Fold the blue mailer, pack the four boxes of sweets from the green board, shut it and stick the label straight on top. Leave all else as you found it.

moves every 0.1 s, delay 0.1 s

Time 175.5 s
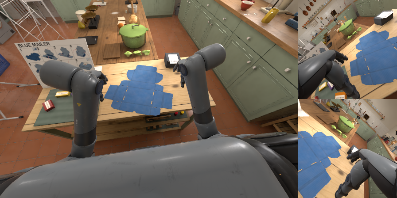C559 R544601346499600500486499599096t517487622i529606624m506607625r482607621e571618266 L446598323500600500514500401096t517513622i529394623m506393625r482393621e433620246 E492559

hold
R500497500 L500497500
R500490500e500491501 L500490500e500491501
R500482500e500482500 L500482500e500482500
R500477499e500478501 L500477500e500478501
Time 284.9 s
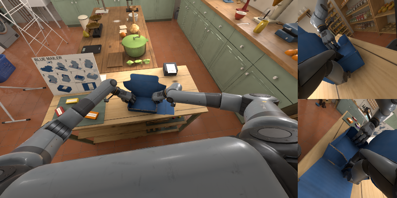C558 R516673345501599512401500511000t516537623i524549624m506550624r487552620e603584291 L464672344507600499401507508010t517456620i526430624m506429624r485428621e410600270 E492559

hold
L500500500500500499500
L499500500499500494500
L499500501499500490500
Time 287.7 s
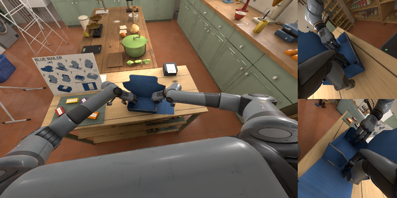C558 R516674346501599513401499511000t516536623i524548624m506549624r487550620e602585292 L466667340490599512401492491046t517485624i526422625m506421625r484420621e401601259 E492559

L503499488511485503500i500499500r500501500
L502499487511485503500m500501500
L502499487511486504500
L503500490511486504500
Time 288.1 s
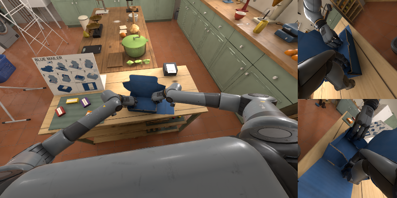C558 R515674346501599512401499510000t516536623i524548624m506549624r487550620e602585292 L467666334482595524406491467047t517485624i526422625m506421625r485421621e401606244 E492559

L504500492511485504500m500501500
L504500494511485504500
L504500496511485505500
L505501498509484505500
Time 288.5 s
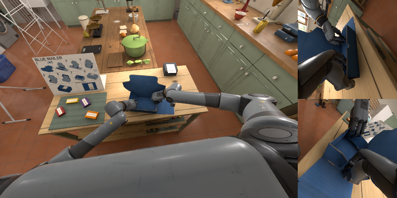C558 R515674346501599512401499510000t516536623i524548624m506549624r487550620e602585292 L468664330469588536418494443047t517485624i526422625m506420625r485421621e411614230 E492559

L506501500507484506500
L506501502506484507500m500500499
L506501504505484507500
L504501507
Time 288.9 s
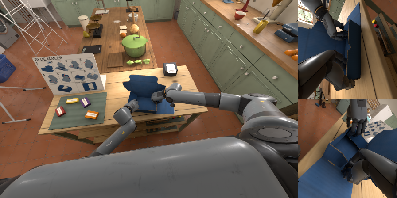C558 R515674346501599513401499510000t516536623i524548624m506549624r487550620e602585292 L470664330453581534435494424047t517485624i526422625m506421624r485421621e427620224 E492559

L502501509500498502500m500501501
L499501510498502501500
L499501509498503501500
L499501507
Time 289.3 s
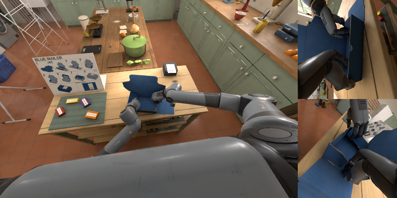C558 R516674346501599513401499510000t516536623i524548624m506549624r487550620e602585292 L471663333451581533436492424047t517485624i526422625m506421625r485421621e428620227 E492559

L499501504499501500500
L499501503
hold
L499502503500500501500t499499500
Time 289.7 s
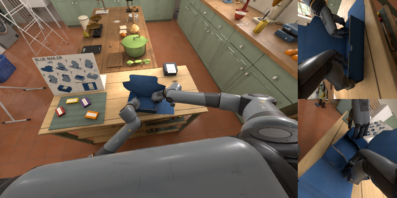C558 R515674346501599513401499510000t516536623i524548624m506549624r487550620e602585292 L471663333451581533435492425047t518485624i526422625m506422625r485421621e428620228 E492559

L499504503500496507500
L498507503500493513500
L497508504501493516500t499499500
L495509503501495515500
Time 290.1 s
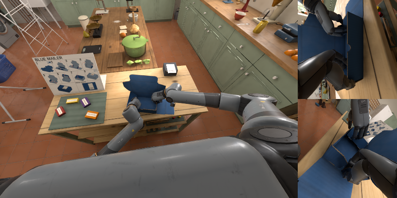C558 R515674346501599513401499510000t516536623i524548624m506549624r487550620e602585292 L470664334440574531441485421047t517485624i526422625m506421625r485421621e433622231 E492559

L493506501499502505500
L492503499497508494500m500501500
L492502498496510489500
L492502499495511488500
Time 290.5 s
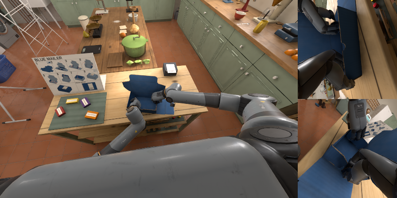C558 R515674346501599513401499510000t516536623i524548624m506549624r487550620e602585292 L468666333442574534435483426047t516484624i526422625m506420625r485421621e429621229 E492559

L493502501493512489500t500501500m500502499
L493502502492512490500
L494502503491511490500
L494502505490511491500r500502500
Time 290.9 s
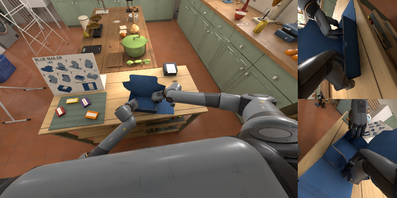C558 R515674346501599513401499510000t516536623i524548624m506549624r487550620e602585292 L467666333457583536422486439046t516485624i526422625m506422624r484420621e418617231 E492559

L495502507489512492500
L495502509488512493500m500499501
L495503510488511493500r500502500
L496503511488511494500
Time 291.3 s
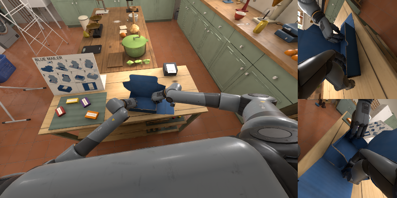C558 R515674346501599513401499510000t516536623i524548624m506549624r487550620e602585292 L466666335474593527410487458047t516485624i526422625m506421625r485421621e408611241 E492559

L496502512488512495500
L496502513488512495500r500502500
L497503513488513495500
L497503513489513495500
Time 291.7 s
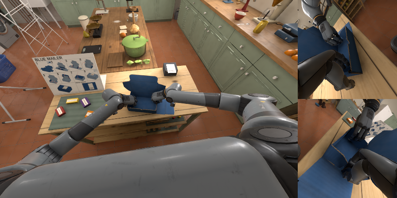C558 R515674346501599513401499510000t516536623i524548624m506549624r487550620e602585292 L466667338483597517404488475047t516485624i526422625m506421625r485421621e404605255 E492559

L497504513490513494500
L498504513490513493500
L498505513491513493500
L499505513493513493500
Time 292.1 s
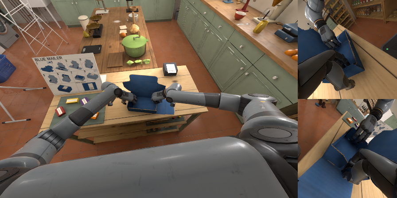C558 R515674346501599513401499511000t516536623i524548624m506549624r487550620e602585292 L465669343494600505400494497047t516485624i526422625m506421625r485422621e408601267 E492559

L500504509496508495500
L500502504
hold
Lm500501499r500500501
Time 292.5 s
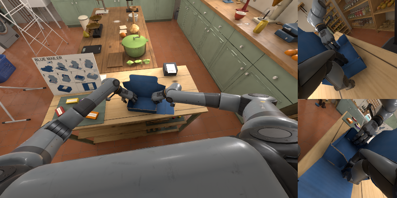C558 R515673346501599513401499510000t516536623i524548624m506549624r487550620e602585292 L465670345499600500400499507047t516485624i526422625m506421625r485422621e410600271 E492559

hold
hold
L499502502m500501500
L498503503r500500499
hold
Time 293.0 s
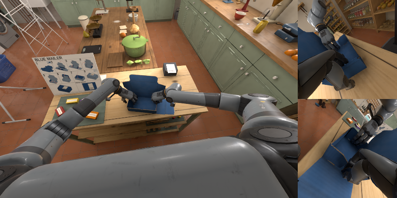C558 R515674346501599513401499510000t516536623i524548624m506549624r487550620e602585292 L465670345499600500400499507047t516485624i526422625m506421624r485422622e410600271 E492559

hold
L500503502t500498500i500502500
L499504502t500495500i500505500m500500501
L499505502m500499500
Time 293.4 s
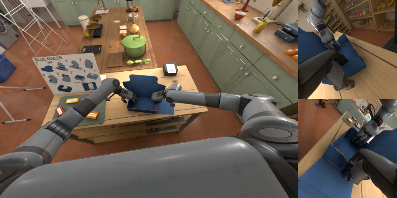C558 R515674346501599513401499510000t516536623i524548624m506549624r487550620e602585292 L465670345499600500400499507046t516484624i526423625m506421624r485422621e410600271 E492559

L499506502t500495500i500499500
L499505502t500496500i500498500
L499504502t500496500
L500504502t500496500
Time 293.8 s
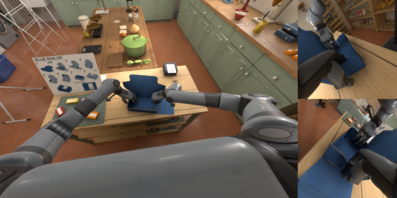C558 R515674346501599513401499510000t516536623i524548624m506549624r487550620e602585292 L465672345499600500400499507040t516478624i526422625m506420624r485422621e411601271 E492559

Lt500496500
L500503502499500499500t500496500
L499502502499500498500t500496500
L498502502500500498500t500496500
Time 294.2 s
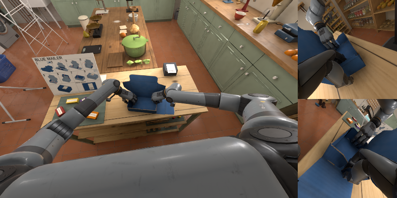C558 R515674346501599513401499510000t516536623i524548624m506549624r487550620e602585292 L465672345501600500400501507035t517473624i526422625m506420624r485422621e411601271 E492559

L498502501500500498500
L498502502499500497500t500497500
L498502502t500497500
L498502502500500498500t500497500
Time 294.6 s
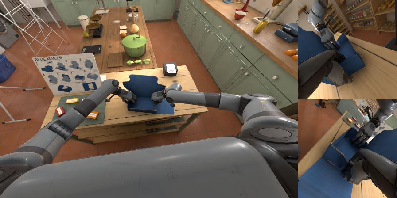C558 R515674346501599513401499510000t516536623i524548624m506549624r487550620e602585292 L464673345504600499400504507031t517469624i526422625m506420624r485421621e412601271 E492559

L499502502500500497500t500497500
Lt500497500
L498501502499500498500t500497500
L498501502499500498500t500497500
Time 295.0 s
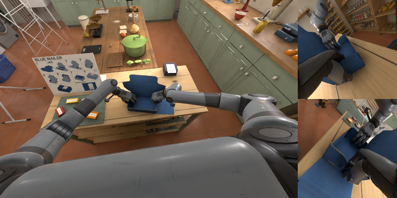C558 R515673346501599513401499510000t516536623i524548624m506549624r487550620e602585292 L464673345508600499401508507028t517465624i526422625m506420624r485421621e412601271 E492559

L499501502500500497500t500496500
L499501501500500497500r500501500
Lt500496500r500501500
Lt500496500r500501500
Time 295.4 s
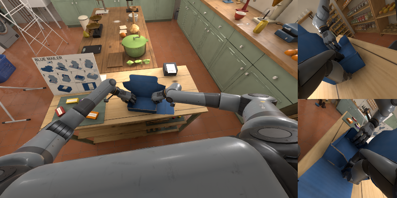C558 R515674346501599513401499510000t516536623i524548624m506549624r487550620e602585292 L464673345511599499401511507024t517461624i526422625m506420624r485421621e412602271 E492559

Lt500496500r500501500
Lt502487495i499509499m500504500r500502500
Lt504473486i499518496m500509498r500504499
L500502502500500499500t506464477i498524494m500512497r500506499
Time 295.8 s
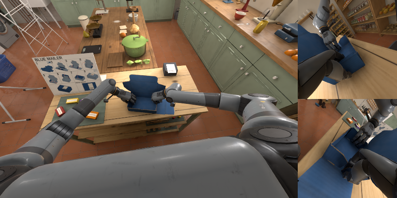C558 R515674346501599512401499510000t516536623i524548624m506549624r487550620e602585292 L464673345511599499401511507016t517456623i526425625m506423624r485422621e412601271 E492559

Lt506469480r500506499
Lt506471482i498519494m500508498r500505500
L506499502499500498500t506474484r500504500
Lt506473484r500504500
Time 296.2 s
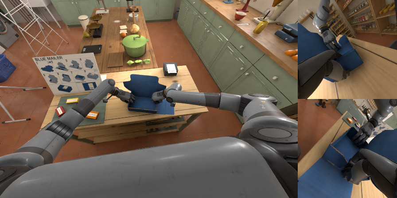C558 R516673346501599512401500511000t516535623i524548624m506549623r487550620e602585292 L463673345512599499401512507003t516450620i526432623m506429623r485428620e412602270 E492559

L505499502500501498500r500504499
Lr500504499
hold
hold
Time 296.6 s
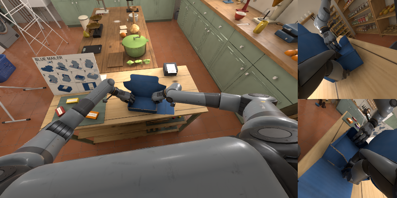C558 R516673346501599512401499511000t516535623i524548624m506549623r487550620e602585292 L463673345513599499401513507003t516450620i526432623m506429623r485428620e412602271 E492559

L503500502500500505500
L501500503501500510500
L501499503501500508500
hold
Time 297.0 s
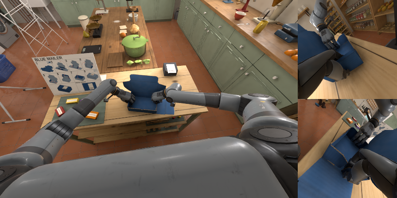C558 R515673346500599512401499510000t516535623i524548624m506549623r487550620e602585292 L462673345503600500400503507003t516450620i526431624m506429623r485428620e411601271 E492559

L500500502
hold
Lt504480489i499514496m500505499
L501500502500500502500t501493497i500505499m500502500r500501500
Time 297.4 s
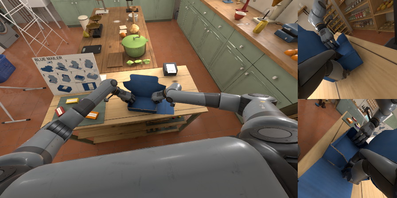C558 R515673346501599512401499510000t516535623i524548624m506549623r487550620e602585292 L462673345503600500400503507003t516450620i526431624m506429623r485428620e411601271 E492559

L502499502500500504500t500501500i500499500m500499500r500499500
L503499502t500501500i500499500m500499500
L503500502t500501500i500498500m500498500r500498500
L503500502t500500499i500498500m500498500r500497500
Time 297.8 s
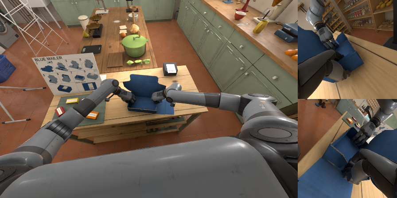C558 R515673346501599512401499510000t516535623i524548624m506549623r487550620e602585292 L463672345500600500400500507011t516455622i526428624m506427623r485426620e411601271 E492559

L503500502t500506499i500495500m500494500r499494500
L503500501t500523500i501487500m500487500r499489500
L503498501t501535500i502481500m500480500r499486500
L501489501499499501500t501527501i502482500m500488501r499491500
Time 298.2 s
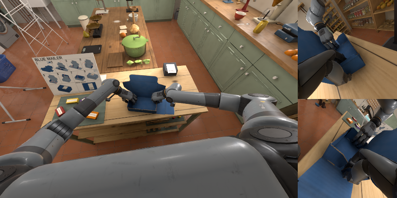C558 R515674346501599512401499510000t516535623i524548624m506549623r487550620e602585292 L465671345500600500400500507047t516476623i527414624m506413624r484415621e411601271 E492559

L500479502499498502500t500512501i501491500m500496501
L500474502500497503500t500501501i500502500m500503500
L500473502500496503500i499508501m500504500r500501501
L497475501499496503500i499508500m500504500r500502500
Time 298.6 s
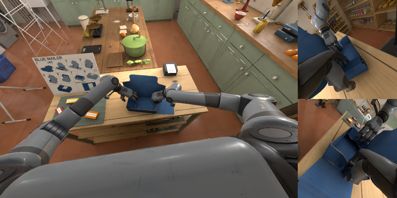C558 R515674346501599513401499510000t516535623i524548624m506549623r487550620e602585292 L465659345495600500400495502061t517488624i527411625m506411624r484411621e407599270 E492559

L493477500499497504500i499506500m500503500r500503500
L485485499500498506500i500505500m500501500r500504500
L478495498500498507500i500504500r500504500
L484505498499499505500i500504500m500501500r500504500
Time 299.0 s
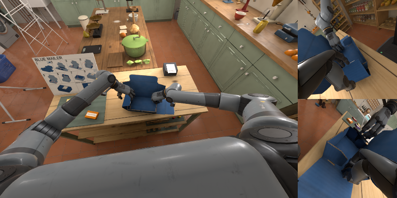C558 R515674346501599512401499510000t516535623i524548624m506549623r487550620e602585292 L457653344487599500401487498057t517488624i527417625m506412624r484416621e402595268 E492559

L494512500i500503500m500502500r500504500
L499514501i500503500m500503500
L500512502m500504500
L500512502m500504500
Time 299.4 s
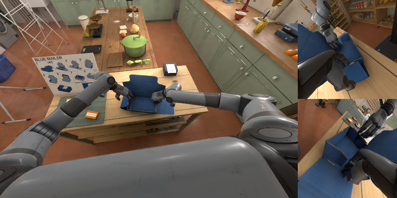C558 R515674346501599513401499510000t516536623i524548624m506549623r487550620e602585292 L457658344486599500401486499053t517488624i527420624m506416624r484419621e402596268 E492559

L500511501m500504500
L499511500m500502500
L498508499i500497501
L498496499
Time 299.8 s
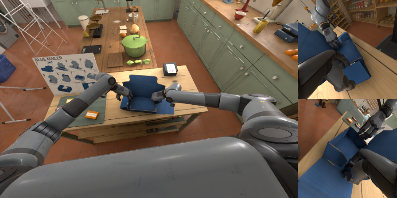C558 R515674346501599513401499510000t516535623i524548624m506549623r487550620e602585292 L457659344487599500401487498051t517488624i526422624m506419624r484419621e403597268 E492559

L499485501i500495501
L501485508
L503494512i500499500
L503504510i500501500
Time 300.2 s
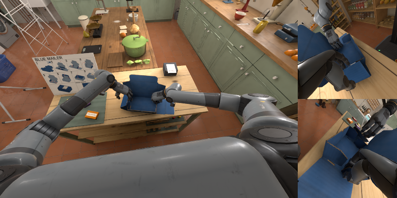C558 R515673346501599513401499510000t516536623i524548624m506549623r487550620e602585292 L458654346486599500401486499053t517488624i527418625m506419624r484419621e403595270 E492559

L501510505
L499511502
L500511501
L500511502
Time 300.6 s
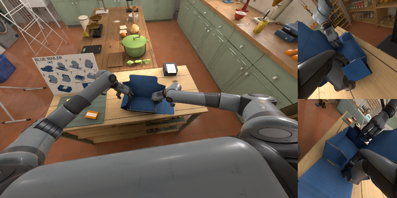C558 R515674346501599513401499510000t516535623i524548624m506549623r487550620e602585292 L458658347486599500401486499052t517488624i527419625m506419624r484419621e405596271 E492559

L500511502
L500508502
hold
Lr500498501
